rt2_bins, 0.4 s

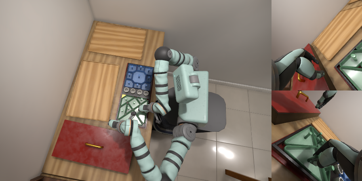R 409 127 45, 3 -2 -100, 100 -4 3, 2, tips 13 29 104, 13 49 106, 5 37 55. L 557 251 127, 0 0 -100, -100 0 0, 15, tips 12 -20 105, 13 -59 106, 5 -37 63. Base. Camera 452 301 978, 3 -31 -95, -98 -18 3

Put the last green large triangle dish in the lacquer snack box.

0 128 128 128 128 128 128 253 128 128 128 128 128 128 128 128 128 128 128 128 128 128 128 0 128 150 127 131 108 126 127 90 159 128 128 128
